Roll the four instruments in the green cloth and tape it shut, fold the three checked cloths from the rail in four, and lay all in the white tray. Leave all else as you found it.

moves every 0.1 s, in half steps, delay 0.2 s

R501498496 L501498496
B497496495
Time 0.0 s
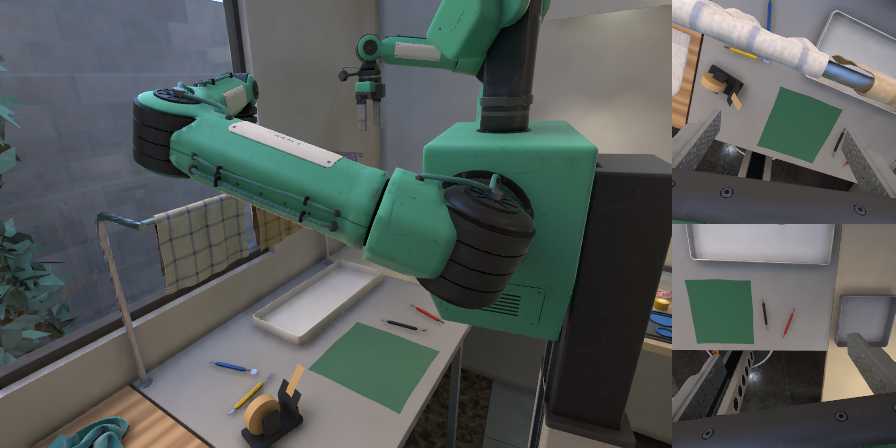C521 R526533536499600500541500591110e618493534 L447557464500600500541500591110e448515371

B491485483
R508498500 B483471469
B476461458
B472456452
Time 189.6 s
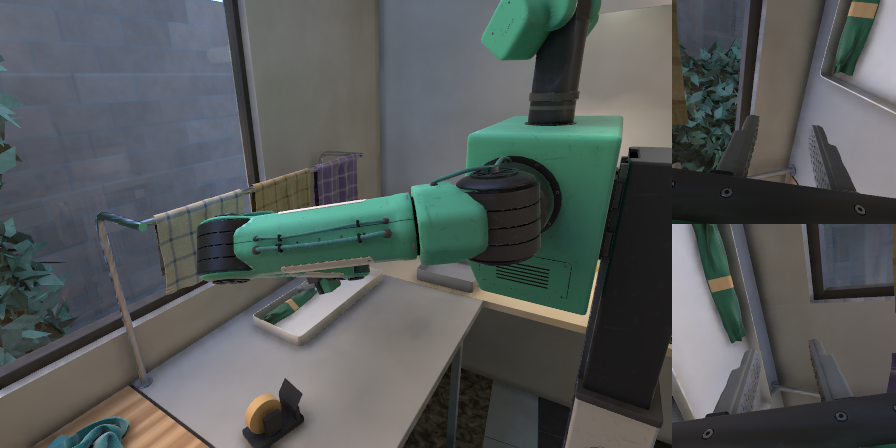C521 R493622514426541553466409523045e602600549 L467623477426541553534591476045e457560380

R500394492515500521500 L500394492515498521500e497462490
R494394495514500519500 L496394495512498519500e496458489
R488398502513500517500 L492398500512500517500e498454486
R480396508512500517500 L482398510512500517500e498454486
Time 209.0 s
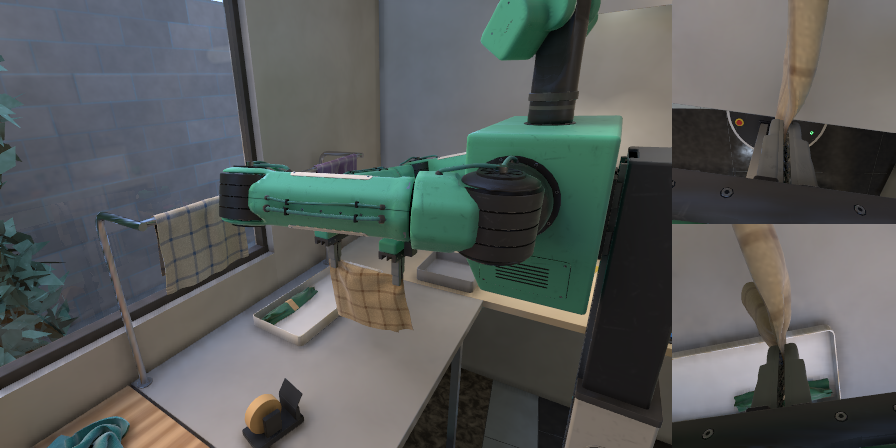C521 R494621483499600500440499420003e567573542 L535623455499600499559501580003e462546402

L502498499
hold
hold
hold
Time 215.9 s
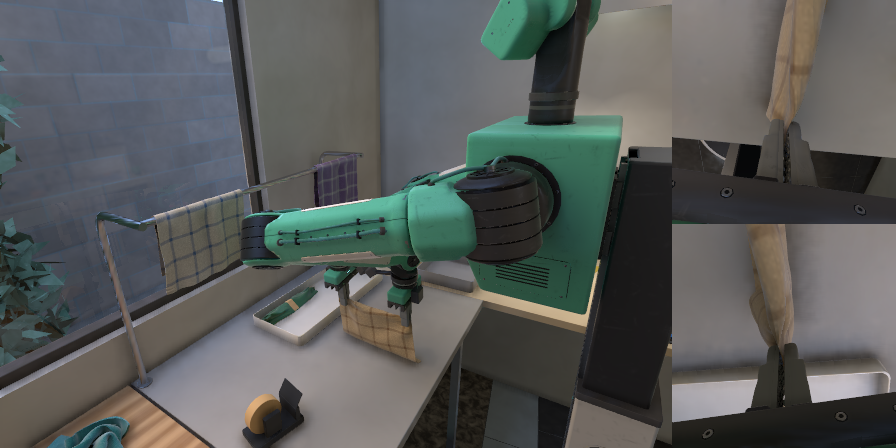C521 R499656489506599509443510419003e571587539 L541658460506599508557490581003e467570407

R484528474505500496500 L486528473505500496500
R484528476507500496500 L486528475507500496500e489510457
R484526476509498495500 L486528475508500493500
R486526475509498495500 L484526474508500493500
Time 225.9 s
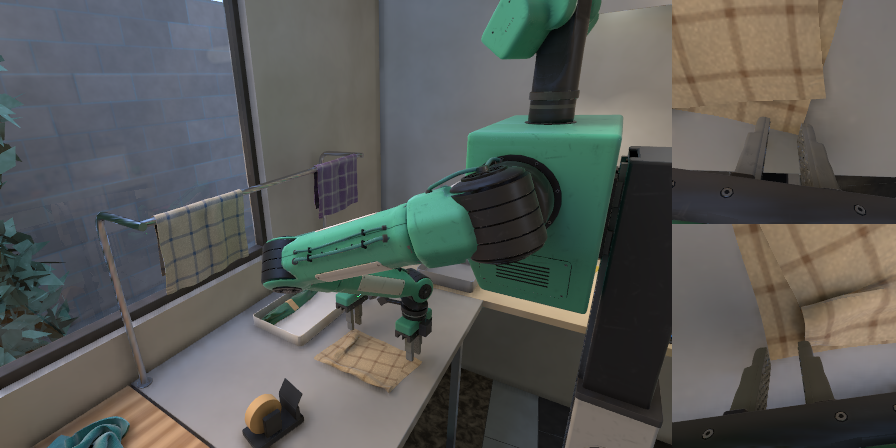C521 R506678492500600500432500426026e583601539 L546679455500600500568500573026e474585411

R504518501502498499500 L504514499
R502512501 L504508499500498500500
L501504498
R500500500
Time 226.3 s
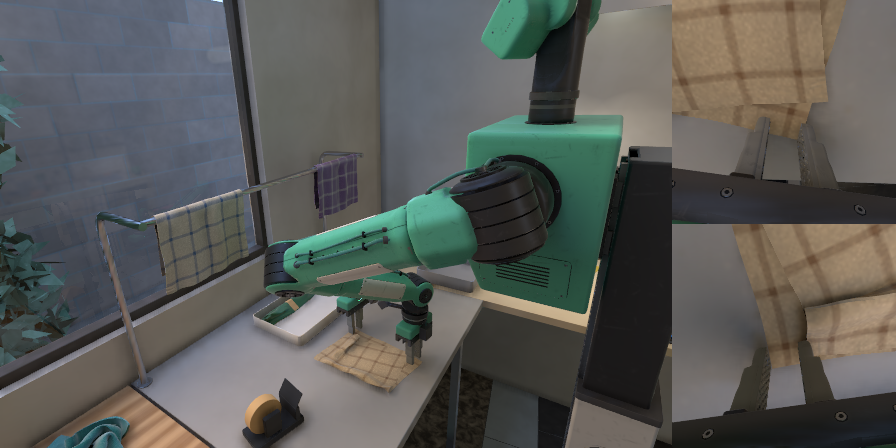C521 R506682492500600500433500426026e583602538 L546682456500600500568500573026e475587411

hold
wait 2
R501500498 L502500499
R501502498 L502502499
R501504498 L501504498
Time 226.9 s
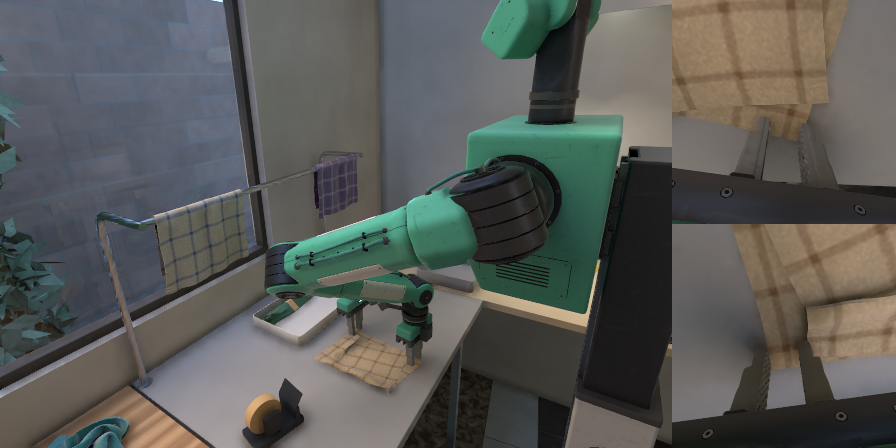C521 R506683493500600500433500426026e583603538 L546683455500600500567500574026e475587411

R502504499 L499504498
R502504499 L499504498
L501504498
R502504499 L502504499
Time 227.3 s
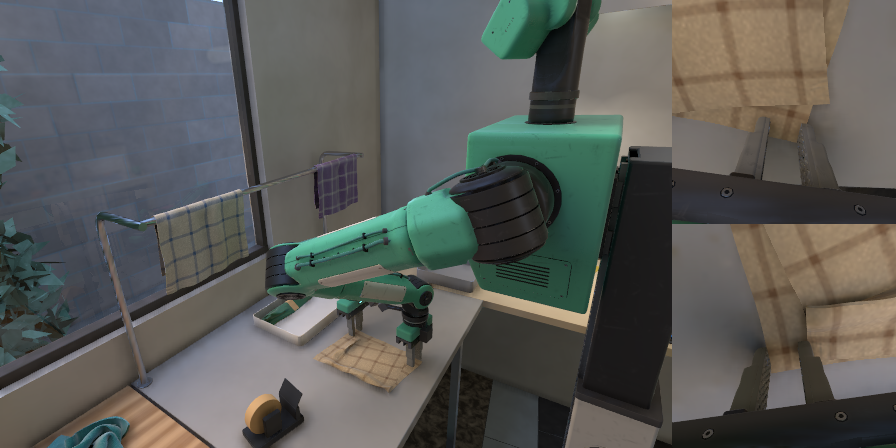C521 R506684492500600500433500426026e583603538 L546684455500600500567500574026e476588411

L502504499
hold
R502504499500500500494 L501502498500500500496
L499504498
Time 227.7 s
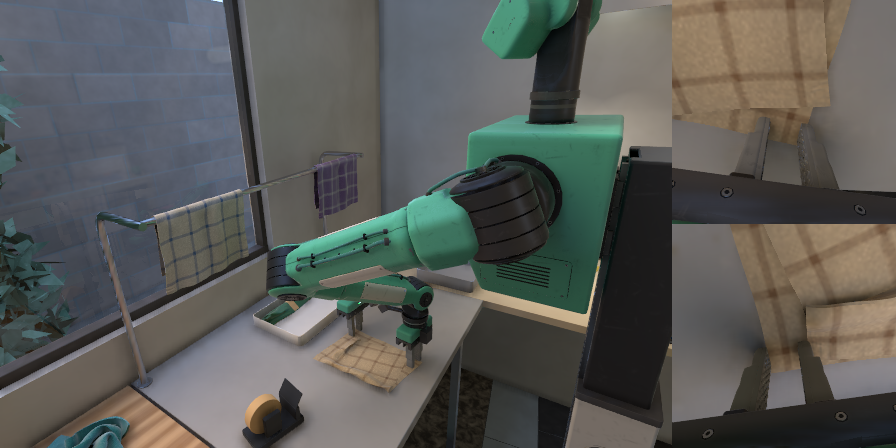C521 R506684492500600500433500426026e583603538 L547685456500600500567500574026e476589411

R504502499 L499504498
R504502499502502499500 L499504498
R502504499
hold
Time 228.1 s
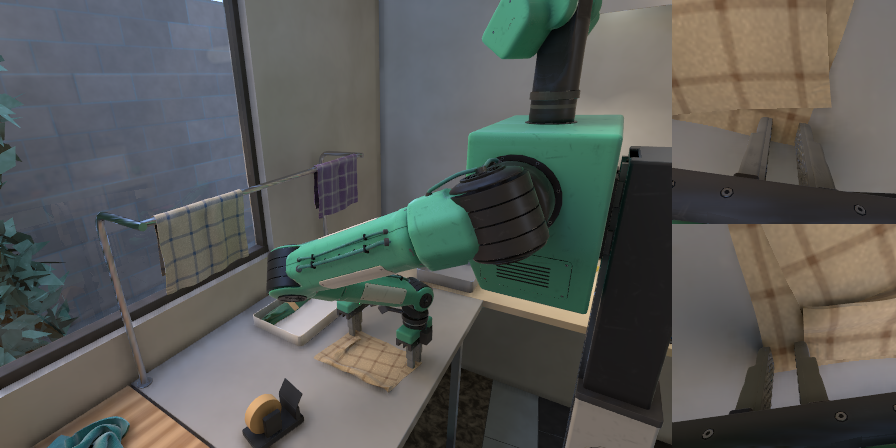C521 R506684492499600500433499426020e584603538 L547686455500600500567500574022e476589411

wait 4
L499502498
hold
hold
R502502499
L501504498
hold
hold
R502504499
L499502498
R504504499502500499503
R504502499502500499503
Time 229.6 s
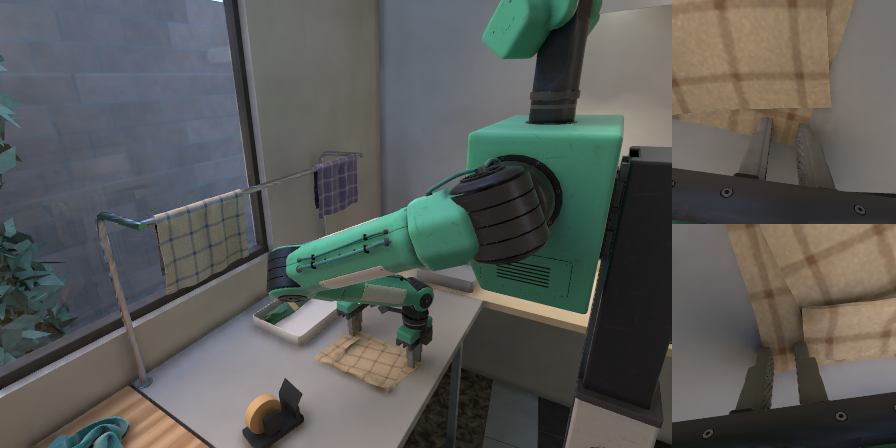C521 R506684492499600500432500426020e583603538 L547686455500600500567500574022e476589411

R502504499 L501504498
R502504499499500498497
hold
hold
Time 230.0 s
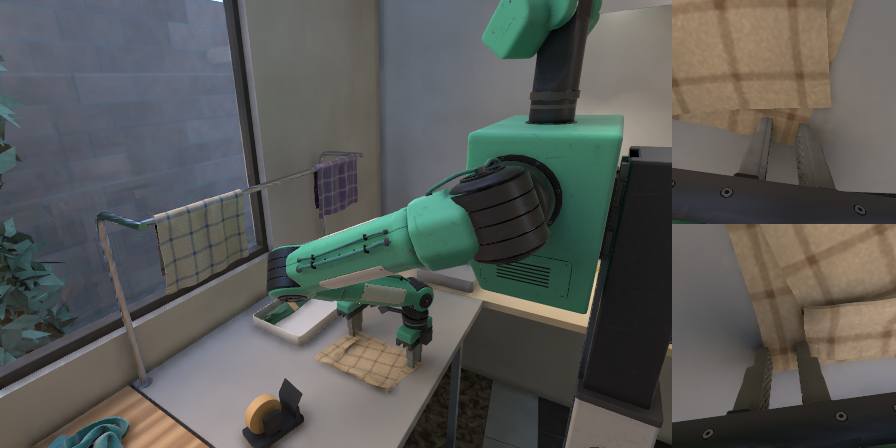C521 R506684492499600500433500426022e583603538 L547686455500600500567500574022e476589411

hold
L499502498
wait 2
R502502499502500499503 L501504498
hold
R502504499500500500497
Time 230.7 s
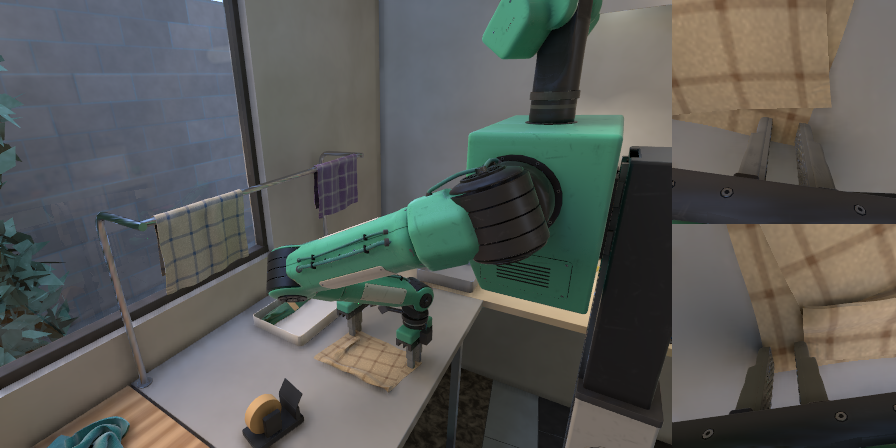C521 R506684492500600500433500426022e583603538 L547686455500600500567500574022e476589411

hold
hold
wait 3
R504504499502500499503 L499502498
hold
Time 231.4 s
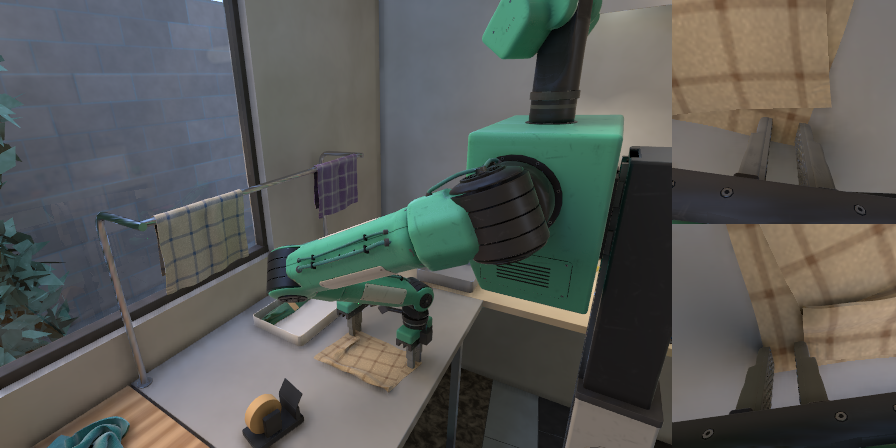C521 R506684492499600500433499426020e584603538 L547686455500600500567500574022e476589411

R504504499502500499497 L502504499
hold
hold
hold
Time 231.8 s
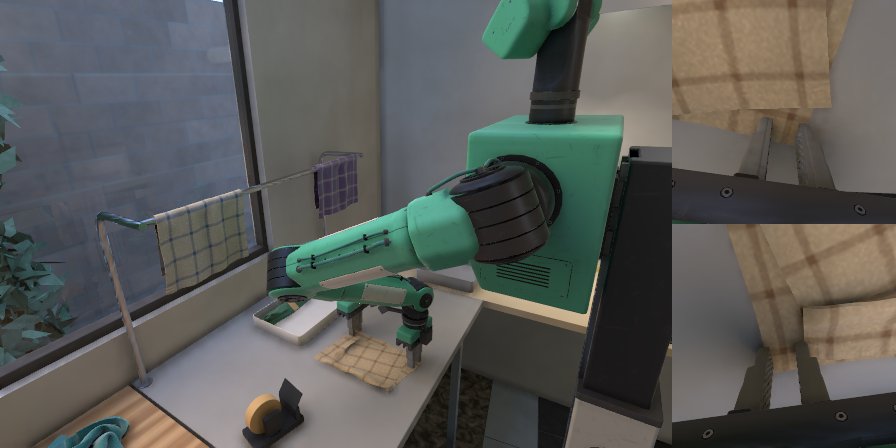C521 R506684492499600500433500426020e584603538 L547686455500600500567500574022e476589411

L499502498
hold
R504504499499500498503
L501504498
R502504499501500498497
hold
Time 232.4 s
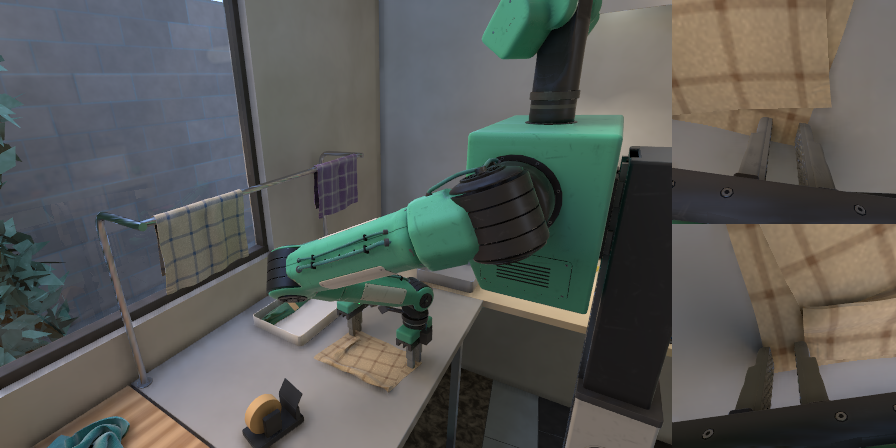C521 R506684492499600500433500426020e584603538 L547685455500600500567500574022e476589411

hold
R504504501500500500497 L501502498500500500494
hold
L500504500
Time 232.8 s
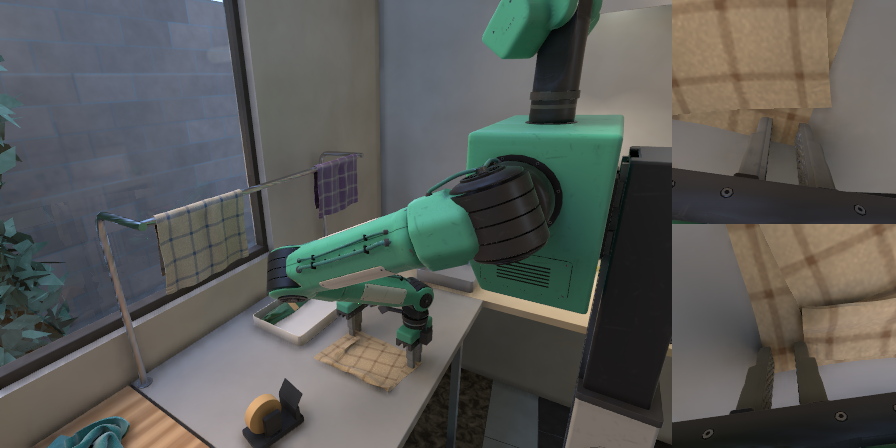C521 R506684492500600500433500426019e583603538 L547686455500600500567500574022e476589411

hold
R504502499502500499495 L499504498500500500495
R502504499
R502504501501500498497 L501502498500500500497
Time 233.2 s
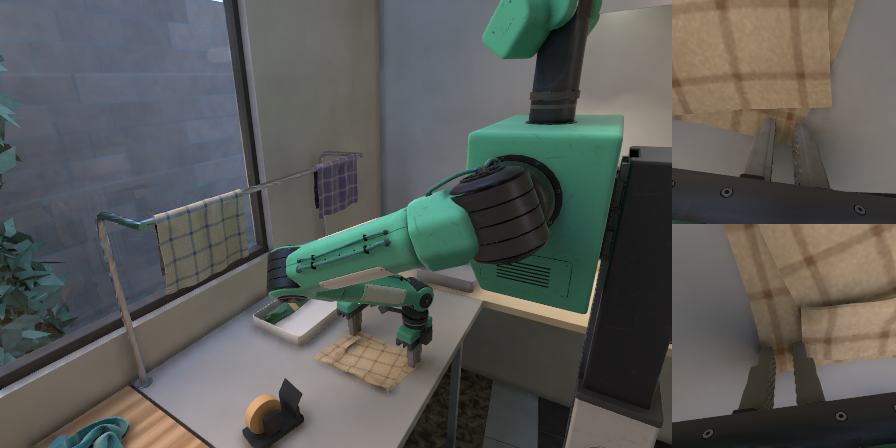C521 R506684492499600500433499426016e584603538 L547686455500600500567500574016e476589411

hold
R504504499500500500497 L501504498500500500497
R504504499
L501504498500500500497
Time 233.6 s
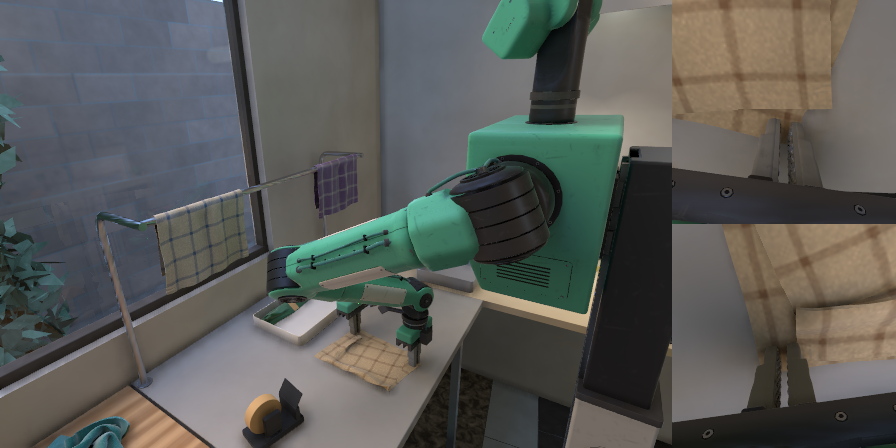C521 R506684492500600500433500426007e583603538 L547685455500600500567500574008e476589410

hold
hold
hold
hold
hold
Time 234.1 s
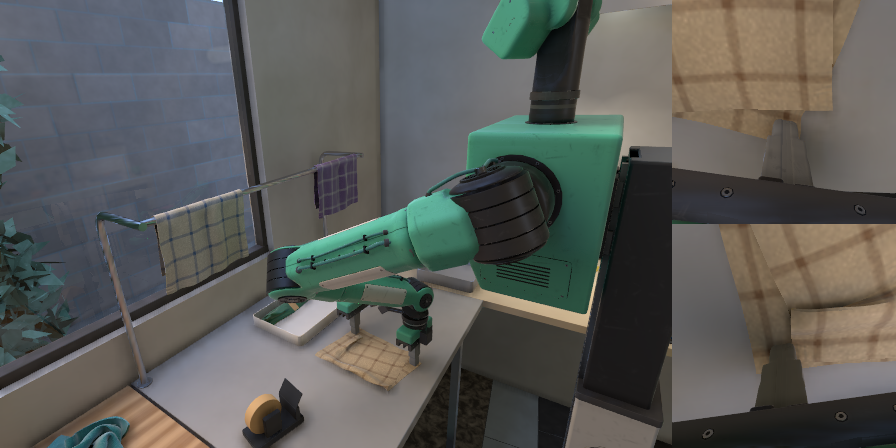C521 R506684492499600500433499426000e584603538 L547686455500600500567500574000e476589410

L499502498
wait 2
R504500501501500498500 L502500499498502501500
R504496501 L501496498499504502510
R506492500 L499492498501504502507
R511488501502500499507 L499490496500504500505
R515490502502502499500 L498490494500506500500
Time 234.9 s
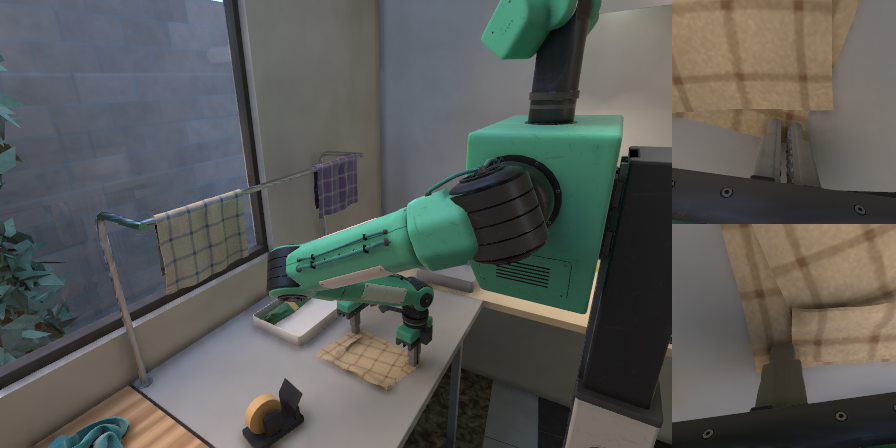C521 R506684493500600500433500426000e584603538 L546685455499600500569501573010e476589411

R517496501 L498494492500506500512
R513502500500502500500 L495498491500504500500
R508504500500502500504 L495500491500502500508
R506506498500504500500 L495500491500502500500
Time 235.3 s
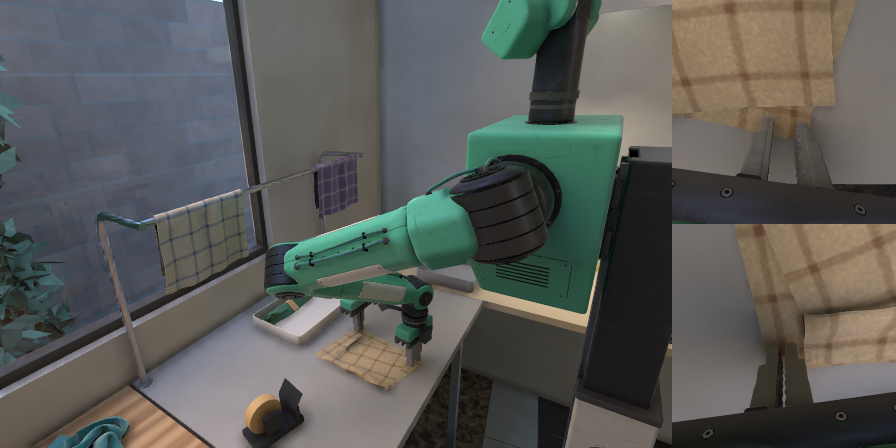C521 R509683493500600501432501427004e585602540 L546684454500600500571501570020e475587411

R504506499500504500506 L495500491500502500504
R501504498 L496502493500502500500
R498502494500500500508
R498500492 L499502498
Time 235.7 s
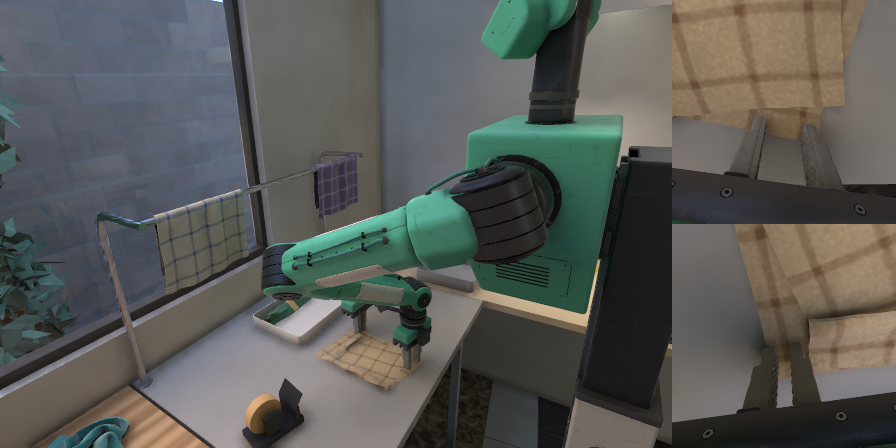C521 R510684493500600501430501429012e586603540 L544684453500600499572501569032e474587409

R496500493500500500508 L501502498500500500505
R496500493 L501502498
R495500491500500500508 L499502498
R495500491 L499502498
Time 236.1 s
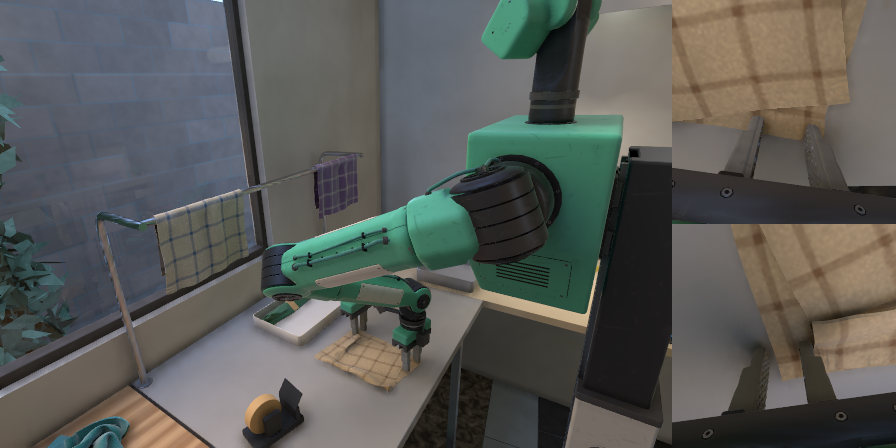C521 R509684492500600501430501428028e586604539 L544685452500600499573501569037e474587409

R498500492500500500504 L499502498500500500503
R498500494
R498500494 L501500498
hold
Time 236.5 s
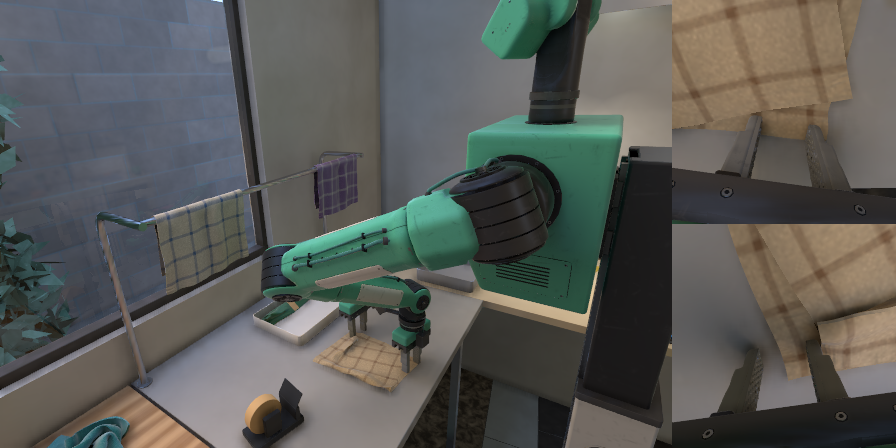C521 R508684491500600501430501429040e584604538 L544685452500600499573501569040e474588409

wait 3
L499502498
L499506498
L501506498
hold
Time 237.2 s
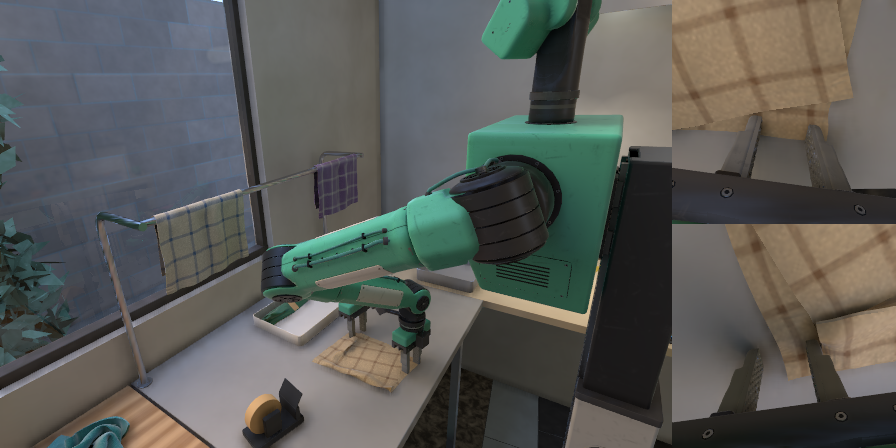C521 R508684490500600501430501429040e584604537 L544685452500600499573501569040e474588408

hold
L499506498500500500495
hold
hold
L501504498
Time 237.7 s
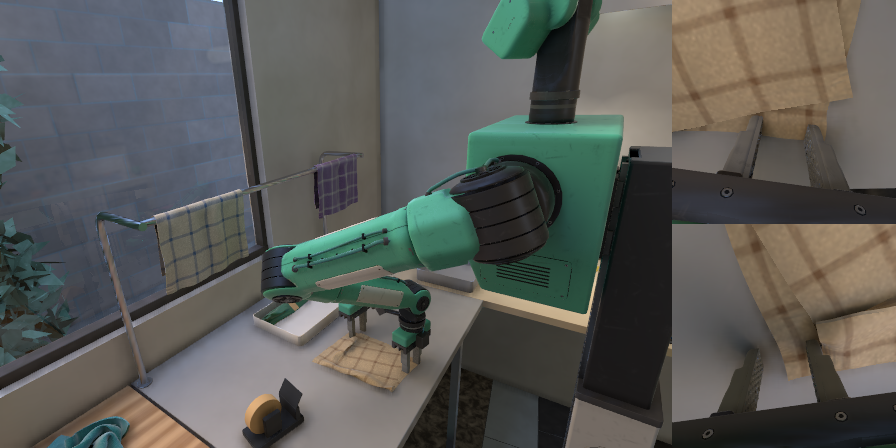C521 R508684490500600501430501429040e584604537 L544686452500600500573500569035e474588408

L501504498498500501496
hold
hold
L499506498
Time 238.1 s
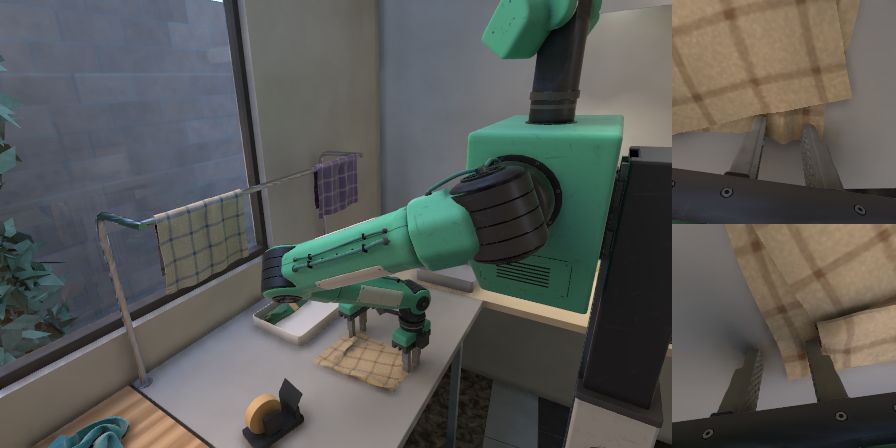C521 R508684490500600501430501429040e584604537 L544686452500600500573500569031e474588408

L499506498500500500496
hold
hold
L501504498
L501504498499500502496
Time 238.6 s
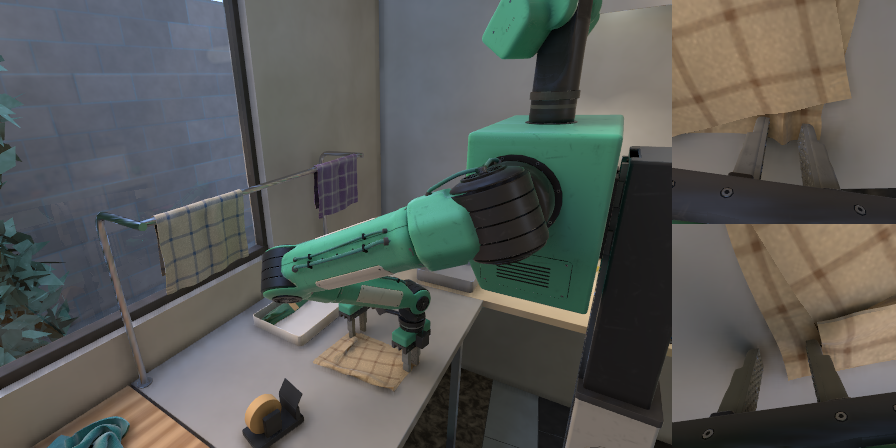C521 R508684490500600501430501429040e584604537 L544686452500600500573500569027e474588408

hold
L499506496500500500500
hold
L499504496500500500496
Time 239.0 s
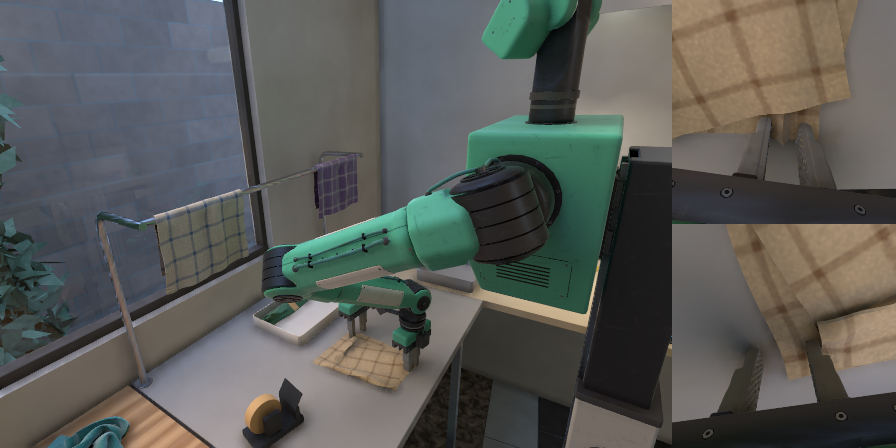C521 R508684490500600501430501428040e584604537 L544686452499600500573501568023e474588409

hold
L501506498
hold
L501504498498500501495
hold
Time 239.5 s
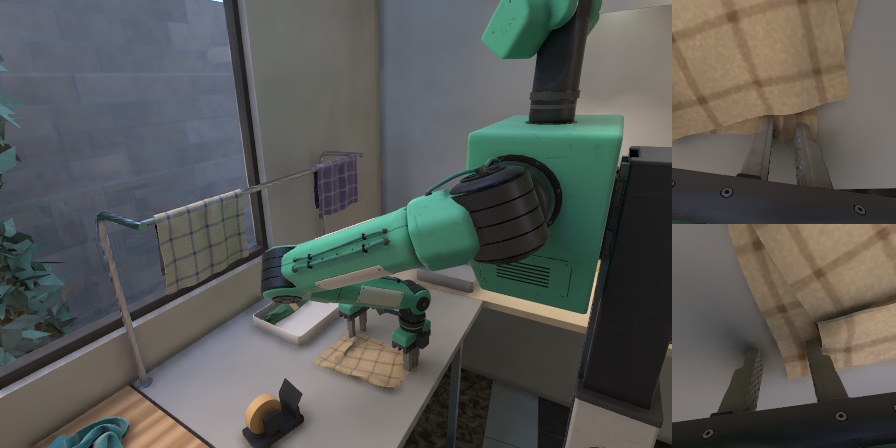C521 R508684490500600501430501428040e584604537 L544686452500600500573500568019e474588408

hold
L501506498
L501506498500500500497
hold
hold
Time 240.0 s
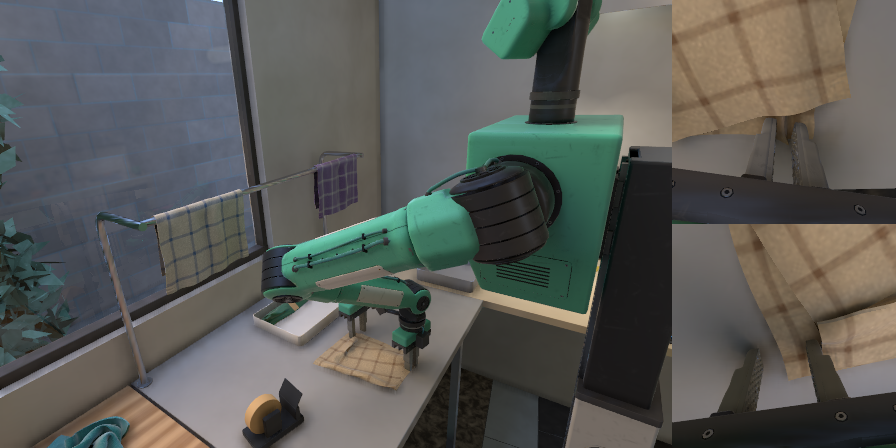C521 R508684490500600501430501428040e584604537 L544686452500600500573501568015e474588408

hold
L501504498500498500497
L501504498500498500505
L499504496498500501490
hold
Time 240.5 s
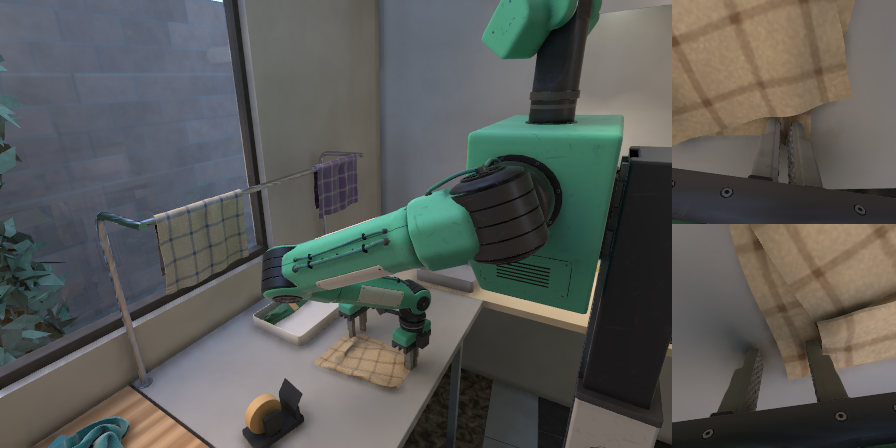C521 R508684490500600501430501428040e584604537 L544686452500600500573500569008e474588408

L501506498
hold
hold
L501504498
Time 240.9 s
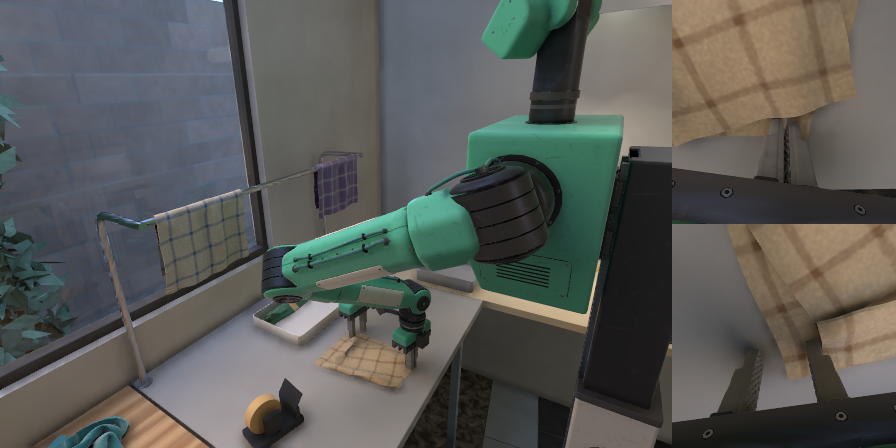C521 R508684490500600501430501428040e584604537 L544686452499600500573501568002e474588408

hold
hold
L501506498
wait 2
R502494499
R499490498500500500492
R493488498498500501500
R486488496497498503492
R480492496497498503491
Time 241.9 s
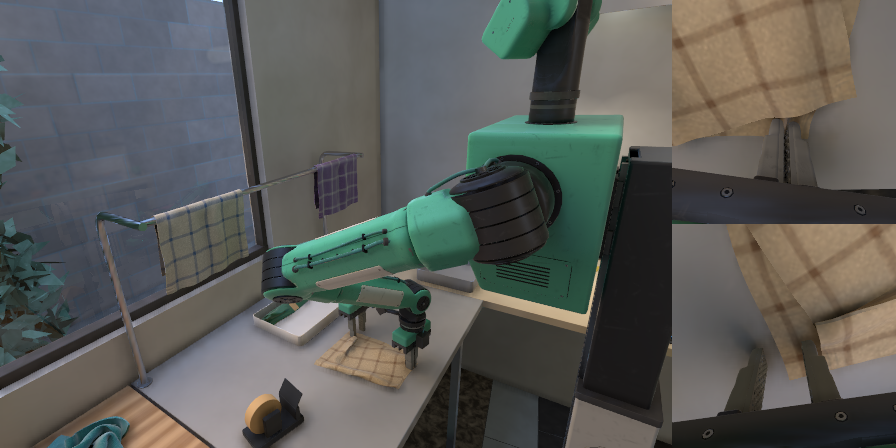C521 R508683490500600500430500428032e584604538 L544686452499600500573501569002e474588408

R477496494497498503492
R477498492497496503491
R479500494497496503500
R488504495
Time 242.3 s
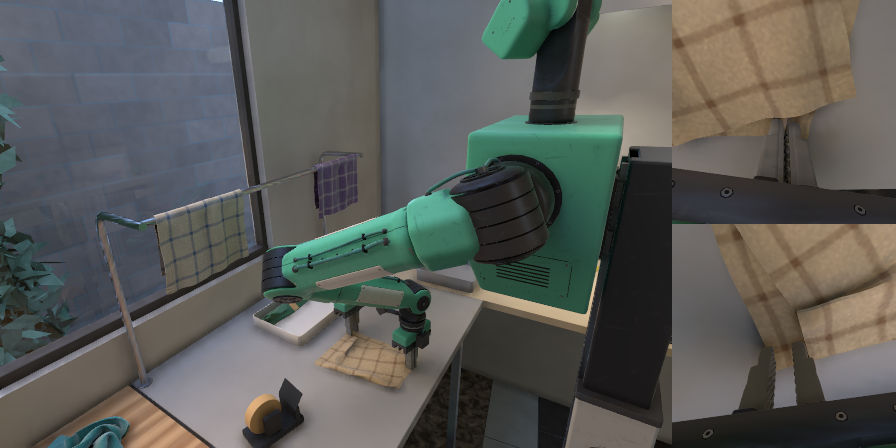C521 R503682489498600498431497427014e582603537 L544686452499600500573501569002e474588408

R496508499 L501506498500500500500
hold
hold
hold
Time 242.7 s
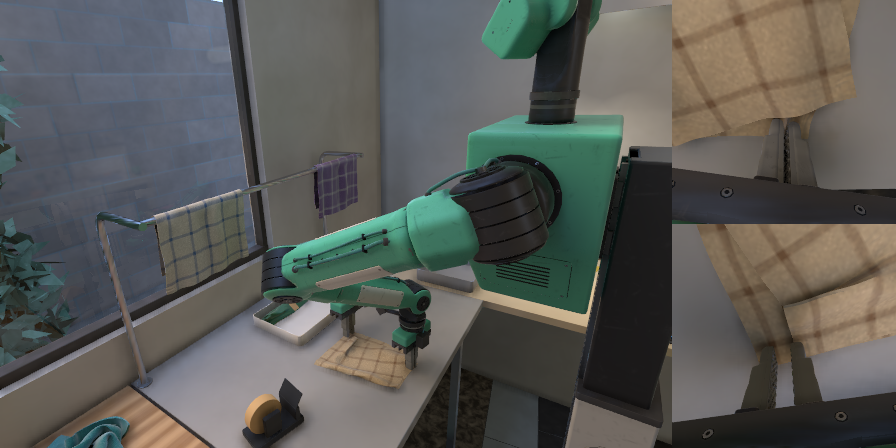C521 R501683489497600497432496426014e581604535 L544686452499600500573500568002e474588408

R502500499500496500500
R501502502500488500500
R501504502501486502500
R500504500
R502504499
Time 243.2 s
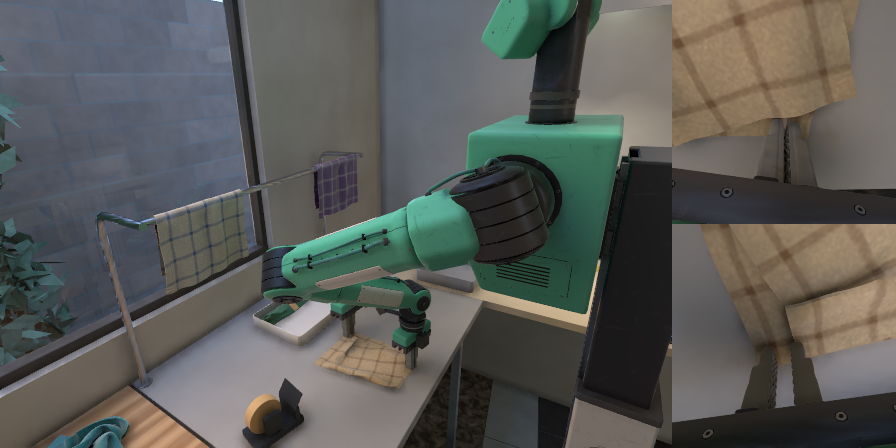C521 R501683489497600496434496425014e580604535 L544686452499600500573500568002e474588408

R502506499
hold
hold
R499504498499500498504
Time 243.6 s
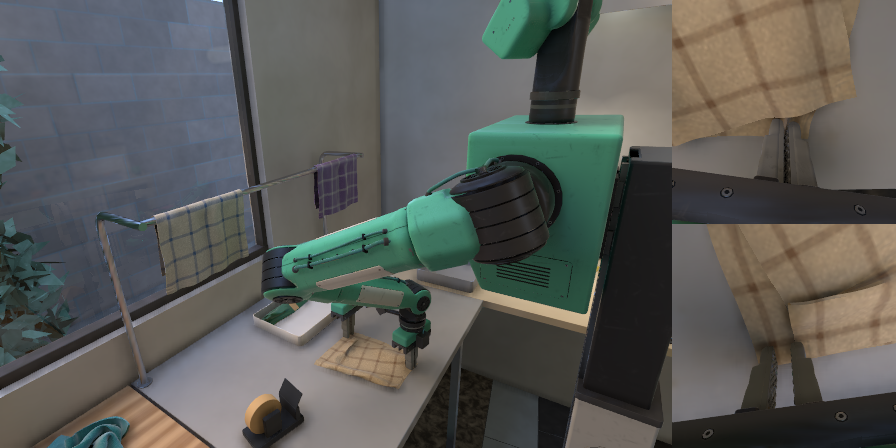C521 R500684489497600497438495422014e580604535 L544686452499600500573500568002e474588408

hold
R499504496502500499505
hold
R501504496502500499503
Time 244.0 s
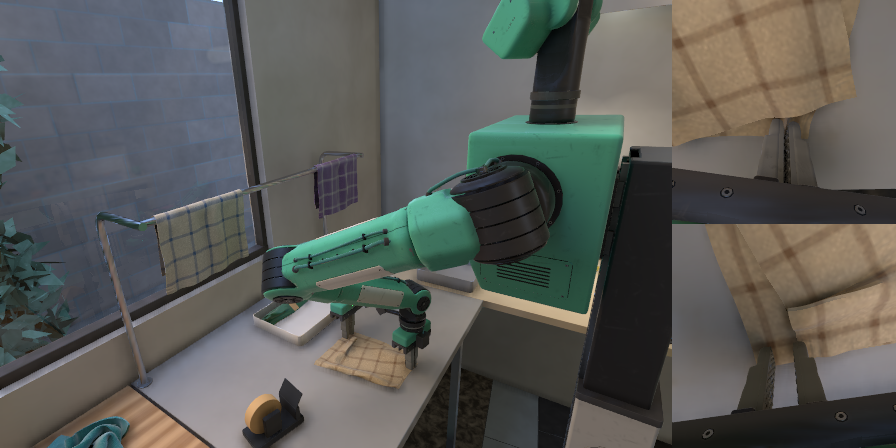C521 R500684489498600496438496422018e580604535 L544686452499600500573500568002e474588408

R498504494
R498504494500500500505
R498504494
R501504496500500500504
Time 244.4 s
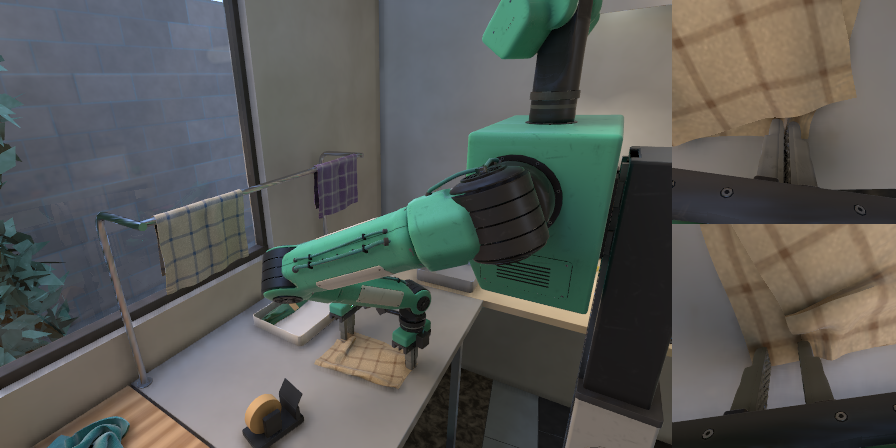C521 R500684488498600498438497422025e579604534 L544686452499600500573500568002e474588408

R498504494
R498504494499500498504
hold
R501504496500500500504
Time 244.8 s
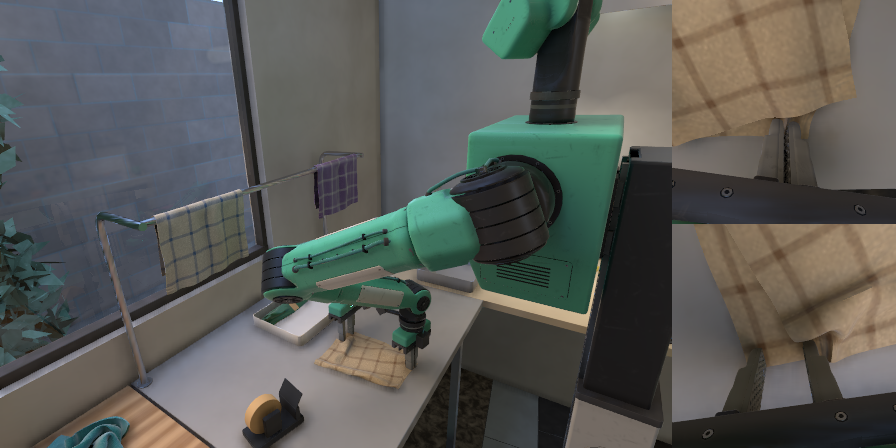C521 R499684488498600498438497422034e578604533 L544686452499600500573500568002e474588408

R498504494
R498504494500500500504
R498504494
hold
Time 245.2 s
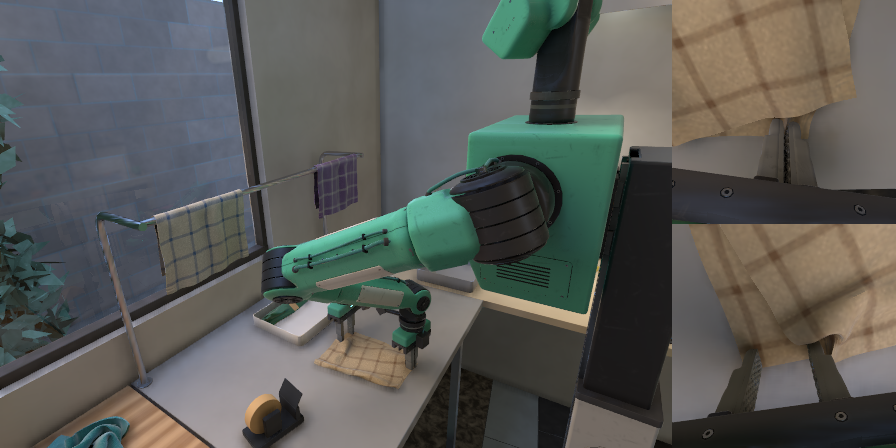C521 R498684487499600498438498421042e577604533 L544686452499600500573500568002e474588408

hold
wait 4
R501504498500502500500
hold
R501504498502502499495
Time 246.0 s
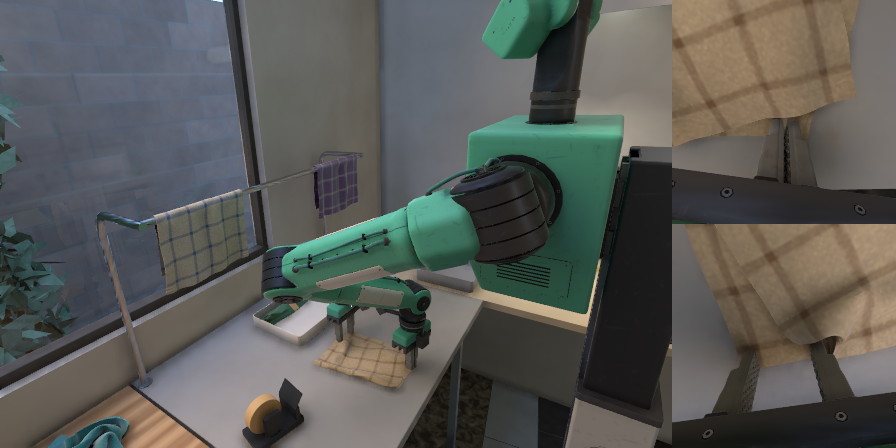C521 R498684486499600498438498421046e576604532 L544686452499600500573500568002e474588408

hold
R502506499500500500495
hold
R504504501500500500497
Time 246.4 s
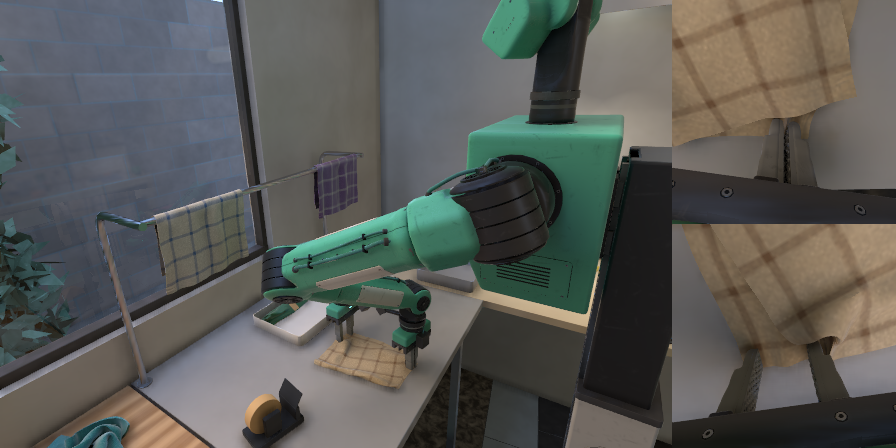C521 R498684486499600499437498422037e576604532 L544686452499600500573500568002e474588408

hold
R502506501500500500495
hold
R504506501500502500496
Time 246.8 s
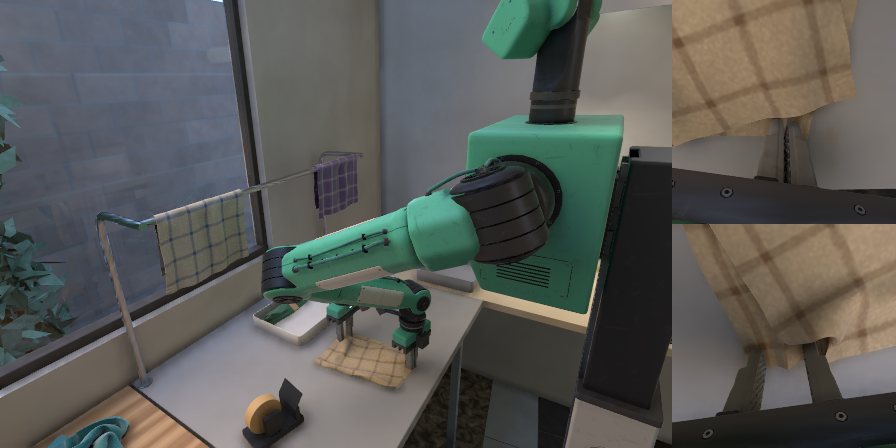C521 R498684486498600498438498422029e576604532 L544686452499600500573500568002e474588408

hold
R502506501500500500496
hold
R504506501500500500496
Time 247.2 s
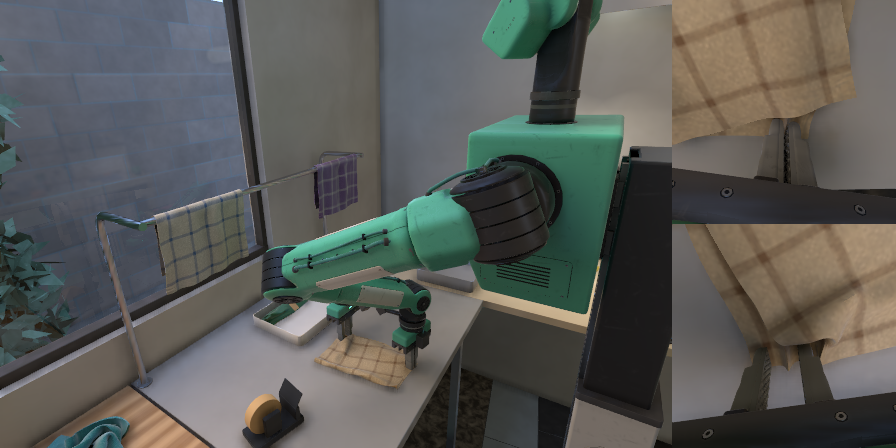C521 R498684486498600498437497422021e577604532 L544686452499600500573500568002e474588408

hold
R504506501500500500495
hold
hold
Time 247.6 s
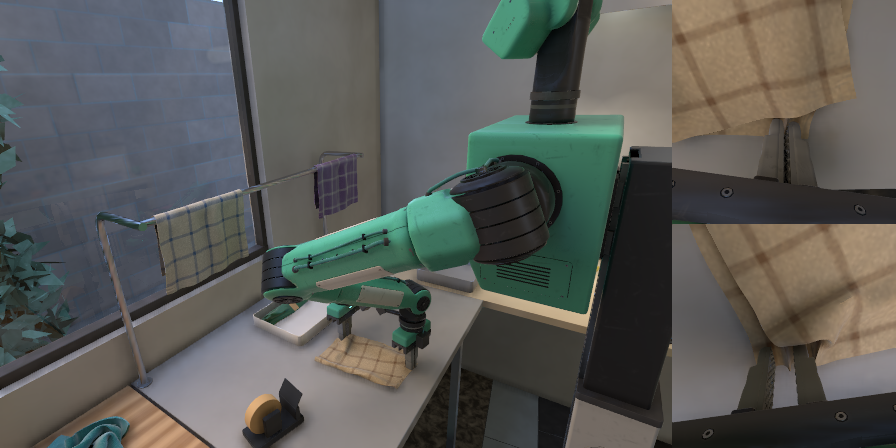C521 R498684486498600498438497422013e577604532 L544686452499600500573500568002e474588408

hold
R502506499500502500497
R502506499500502500497
hold
hold
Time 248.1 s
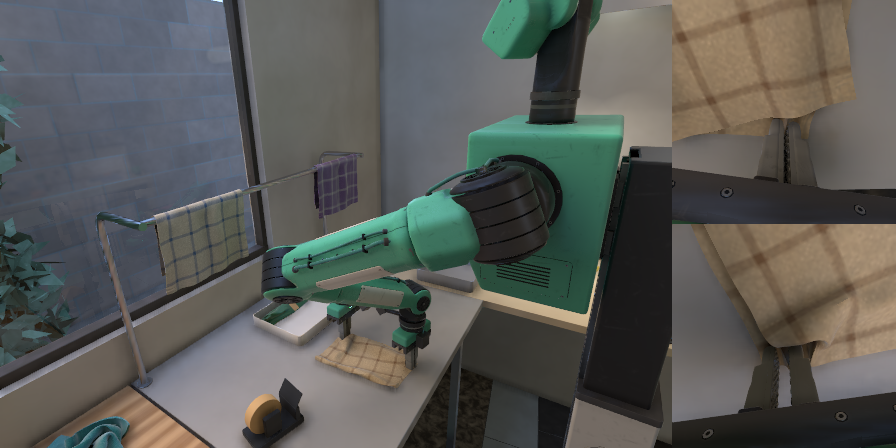C521 R498684486497600498438497422010e577604532 L544686452499600500573500568002e474588408

R504506501499500498496
hold
R504506501500500500497
hold
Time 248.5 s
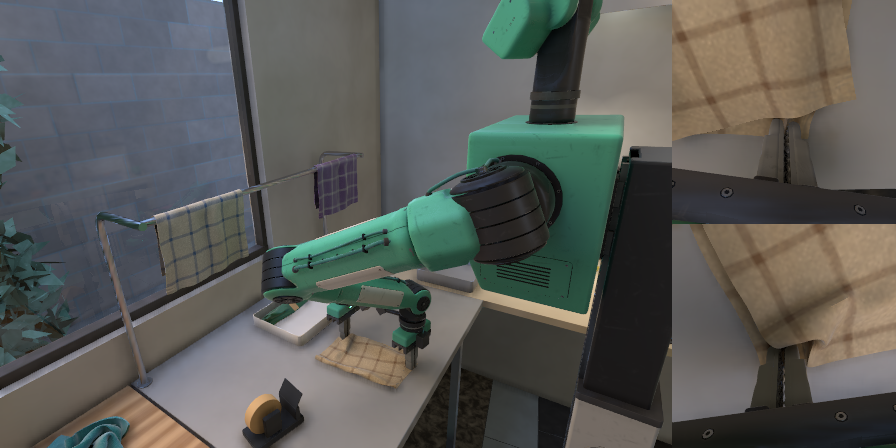C521 R498684486498600497438496422003e577604532 L544686452499600500573500568002e474588408

hold
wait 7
R504500501501500498500 L501498498500498500500
R505492503503500497500 L501490498500496500500
R502476501505500496500 L502472499500494500500
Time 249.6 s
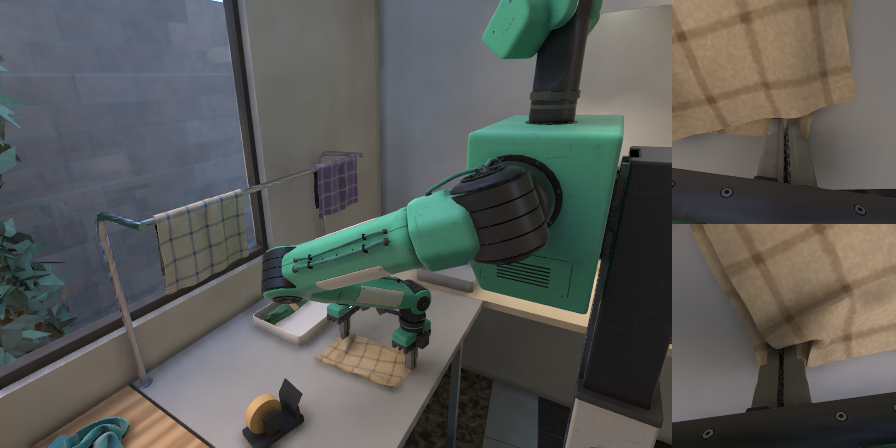C521 R498684486497600497438496422002e577604532 L544685452499600500573500569002e474588408

R502458501505500496500 L502456501500492500500
R502444501 L503444503498490501500
R503440503501498498500 L506438505498490501500e487466506
R502436506 L507436508500490500500e488464508
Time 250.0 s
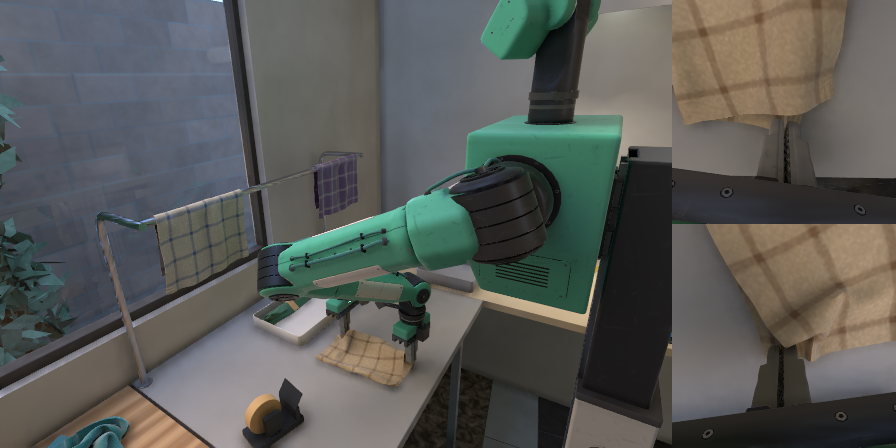C521 R498678486500600500438500422002e576602533 L544679453500600500569500572002e473586407

R501434504500498500500 L505436511500492500500e490466507
R502434506500498500500 L505438509500492500500e492468507
R504434505501496498500 L507438508500492500500e494468508
R504436505 L507438510500492500500
